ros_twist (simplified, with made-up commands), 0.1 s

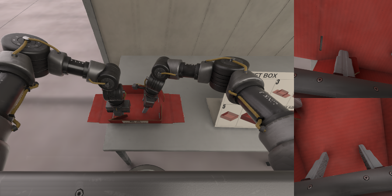R 511 14 817, 0 26 -96, 100 0 0, 72. L 443 138 824, 0 0 -100, -1 -100 0, 0. Base. Head 0 55. Camera 120 -1 1448, 58 0 -82, 0 -100 0

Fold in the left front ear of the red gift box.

right_twist: {linear: {x: 0.000, y: 0.000, z: 0.000}, angular: {x: 0.00, y: 0.00, z: 0.00}}
right_gripper: {position: 0.072}
left_twist: {linear: {x: 0.004, y: 0.003, z: -0.001}, angular: {x: 0.00, y: 0.00, z: 0.00}}
left_gripper: {position: 0.000}
cmd_vel: {linear: {x: 0.000, y: 0.000}, angular: {z: 0.00}}
head: {pan: 0.00, tilt: 0.00}
